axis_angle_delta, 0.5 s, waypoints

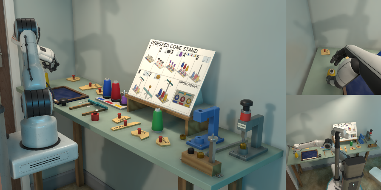R 435 692 921, 15 45 -88, 95 -31 0, 55, tips 21 28 176, 34 105 178, 9 105 178, -14 57 94, -31 55 84. Base. Camera -618 -1506 1490, 61 74 -30, 77 -64 0

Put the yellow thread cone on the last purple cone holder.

position: 0.0 -0.1 -3.5; rotation: 0.82 -0.20 -0.53 0.1; gripper: 5.5; thumb: 0.0 0.0 0.0; index: 0.0 0.0 0.0; ring: 0.0 0.0 -0.1; little: 0.1 0.0 0.0
base: 0.0 0.0 0.0
